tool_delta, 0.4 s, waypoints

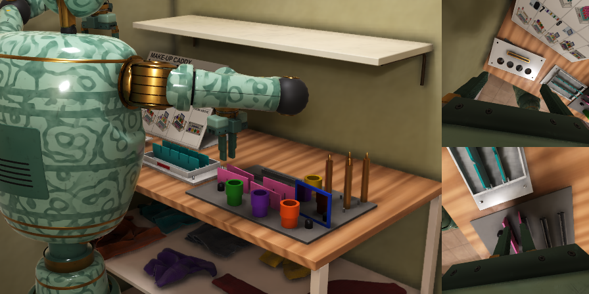R 12 597 1651, 0 100 0, 79 0 62, 20. L -405 365 2059, 0 100 0, 88 0 -47, 110. Base. Camera 685, 0 33 94, 100 1 0

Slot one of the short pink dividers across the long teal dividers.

R459514504501499503500 L500500500 B500500500
